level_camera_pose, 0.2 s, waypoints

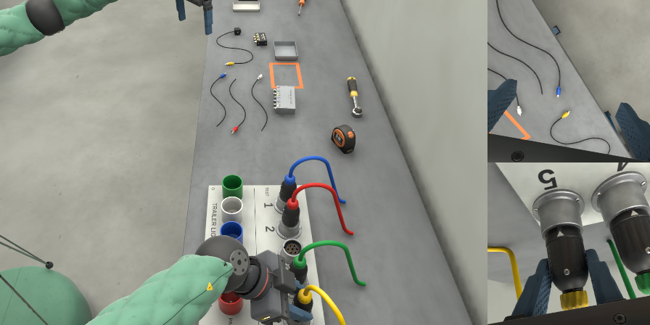R 114 693 294, 70 72 0, 0 0 100, 38. L -142 542 1078, 0 100 0, -71 0 70, 110. Camera 772, 0 73 68, 100 -1 0
R528673323570572500500500600038 L465635520500600500429500570110

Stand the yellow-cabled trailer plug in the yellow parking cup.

R529667323570571501499500600000 L465635519500600500429500570110
